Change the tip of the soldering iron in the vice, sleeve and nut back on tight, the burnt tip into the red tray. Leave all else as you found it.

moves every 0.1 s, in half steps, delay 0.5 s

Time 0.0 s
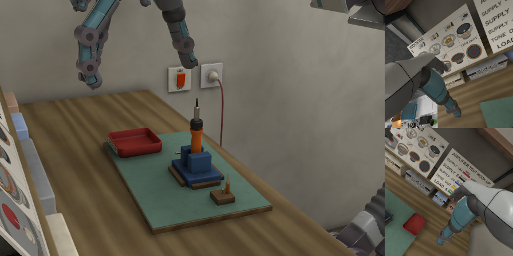C522 R458529512500600500416500445119t521486652i530630654m506630655e552434606 L483536408500600500583500555119t522514652i530370654m506370654e577499334

hold
Le506482499
Le509458502
Le516444501
Le515440505
Le516438507
Le516438509
Le517438511
Le517442511
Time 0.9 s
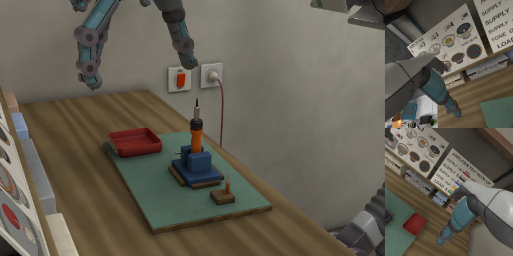C522 R458529512500600500416500445119t521486652i530630654m506630655e552434606 L483536408500600500583500555119t522514652i530370654m506370654e578495334

Le515444513
hold
hold
hold
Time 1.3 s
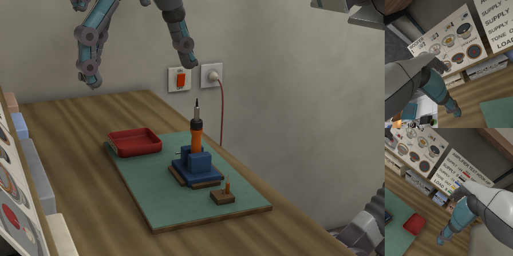C522 R458529512500600500416500445119t521486652i530630654m506630655e552434606 L483536408500600500583500555119t522514652i530370654m506370654e581481335

hold
hold
Li501500500m501500500
Li503500500m502500500
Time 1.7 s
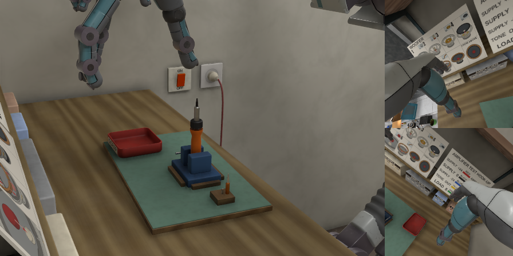C522 R458529512500600500416500445119t521486652i530630654m506630655e552434606 L483536408500600500583500555119t522514652i530370654m506370654e583471338

Li503500500m503500500
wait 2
Li501500500
hold
Li500501501
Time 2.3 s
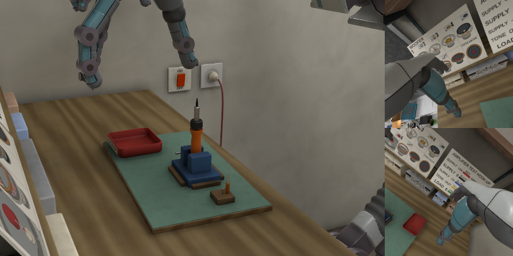C522 R458529512500600500416500445119t521486652i530630654m506630655e552434606 L483536408500600500583500555119t522514652i531371654m507370654e583471338

L503502505500510500500t500497501i500506501m500504500
L505504515500524500500t500493501i500510501m500507500e510506492
L511508530500534500500t500490501i500510500m500510500e512508489
L516512546500538500500t500490500i500506498m500510500e506512491
L521518559500538500500t500490500i500506499m500511500e497516495
L526520572502536500500t500490500i500507500m500511500e490514500
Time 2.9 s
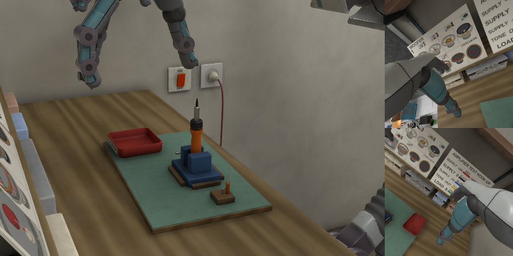C522 R458529512500600500416500445119t521486652i530630654m506630655e552434606 L483536408500600500584500555119t522514652i534371654m509370654e583471338

L529524580502536500500t500489500i500509500m500511500e483512506
L529522580502538500500t500489500i500510500m500511500
L528520582502538500500t500489500i500511500m500511500
L527522580502536500500t500489500i500511500m500511500
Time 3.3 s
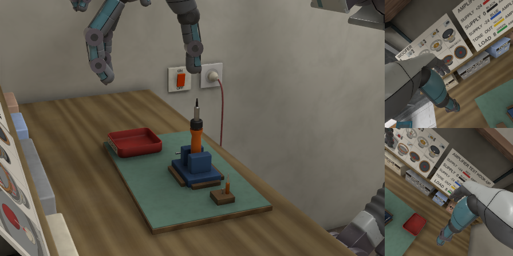C522 R458529512500600500416500445119t521486652i530630654m506630655e552434606 L486538416500600499595500532098t522502653i533384655m509382654e585473336

L527524580502536500500t500490500i500511500m500510500e470512515
L527524580502538500500t500491500i500511500m500510500
L530522582502538500500t500491500i500505500m500505500
L528524582502536500500t500493500i500505500m500505500
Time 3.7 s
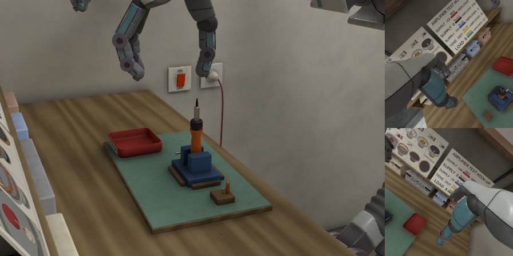C522 R458529512500600500416500445119t521486652i530630654m506630655e552434606 L491542431500600499600500508075t522490653i533394655m509395654e581476337

L523524571502536500500t500497500m500504500e464516524
L518526557502538500500t500501500i500501500m500501500
L514526538502538500500t500493499i500504499m500504499
L508524519502536500500t500499500i500501500m500501500
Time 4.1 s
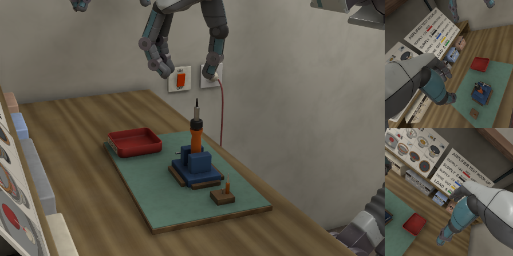C522 R458529512500600500416500445119t521486652i530630654m506630655e552434606 L497548450500600499597500476046t522476653i533410655m509410655e575479340

L501514504502544500500t500496500i500502500m500502500e507504494
L498506498502556500500t500502500i500499500m500499500e510502492
L498500498500562500500m500499500
L498500498500564500500e488572490
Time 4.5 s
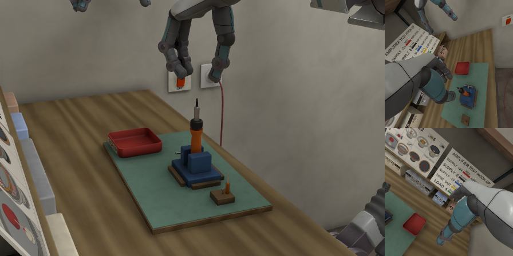C522 R458529512500600500416500445119t521486652i530630654m506630655e552434606 L502553465500600499587500450039t522472653i533413655m509413654e567483345

L498500498502566498500
L497502497502556498500
L498500498502532500500
hold
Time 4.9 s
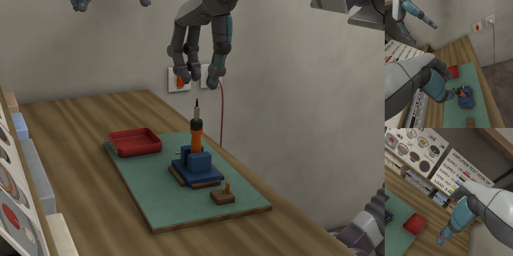C522 R458529512500600500416500445119t521486652i530630654m506630655e552434606 L503556466500600499563500423034t522469653i533415654m509415654e567485344

hold
hold
hold
hold
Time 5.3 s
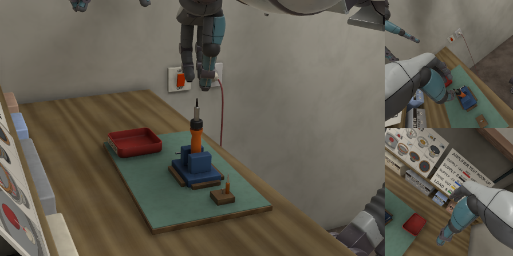C522 R458529512500600500416500445119t521486652i530630654m506630655e552434606 L502556466499600500525501403036t522470653i533414654m509414654e564500343

hold
hold
L500510498
L499524496
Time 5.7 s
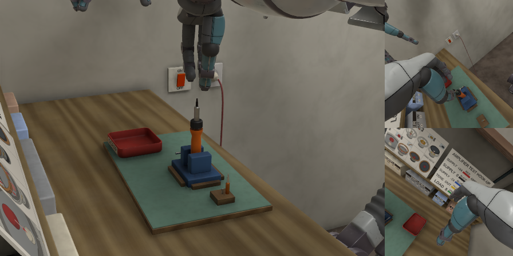C522 R458529512500600500416499445119t521486652i530630654m506630655e552434606 L503556466500600501523501403036t522470653i533414654m509414654e563502343

L499542494e502514498
L499554494
L499558496
L502558498
L500548498498500500500
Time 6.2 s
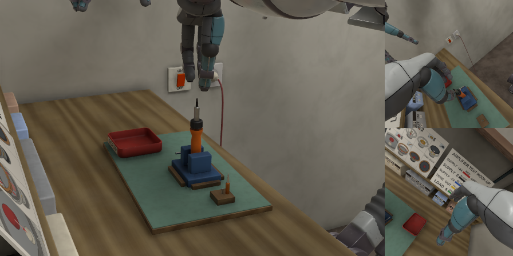C522 R458529512500600500416500445119t521486652i530630654m506630655e552434606 L502556466500600500524501403036t522470653i533414654m509414654e563502343

L500534500
L500520500e500504500
L500510500
L500502500
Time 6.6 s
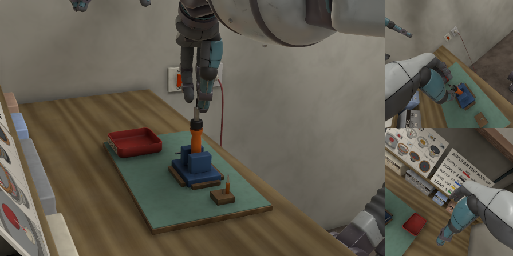C522 R458529512500600500416500445119t521486652i530630654m506630655e552434606 L502567465500600501524501403036t522470653i533414654m509414654e563508342

hold
hold
hold
hold
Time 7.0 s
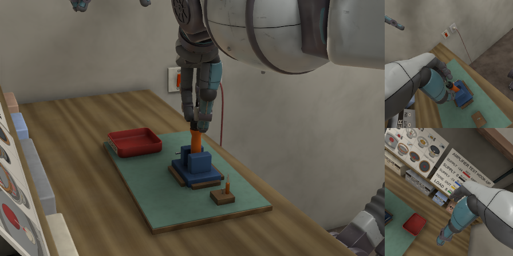C522 R458529512500600500416500445119t521486652i530630654m506630655e552433606 L502575465500600500524500403036t522470653i533414654m509414654e563512343

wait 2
Lt500497500i500502500m500503500
Lt500496500i500504500m500504500
Lt500496500
Lt500499500i500499500m501500500
Lt500495499i500501500m500502499
Lt500490497i500504499m500505498
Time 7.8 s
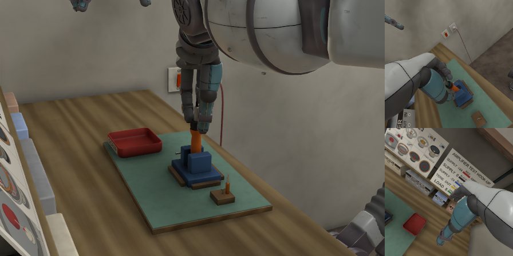C522 R458529512500600500416500445119t521486652i530630654m506630655e552433606 L502575465500600500524500403036t522470653i533414654m509414654e563512343

Lt501486497i499506499m499507498
hold
L500500498t500496500i500503500m500506499
Lt500496499i500504499m500507498
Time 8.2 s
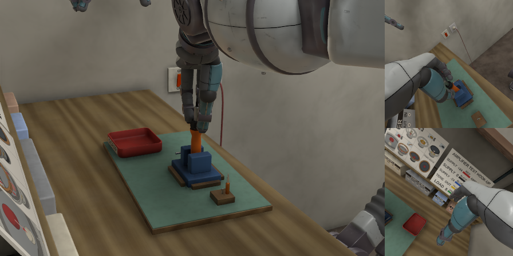C522 R458529512500600500416500445119t521486652i530630654m506630655e552433606 L502575465500600500524500403029t522466653i533416654m509417654e563512343

Lt500497499i500503499m500506498
Lt500496498m500507497
hold
Lt500494498i500504499m500509497
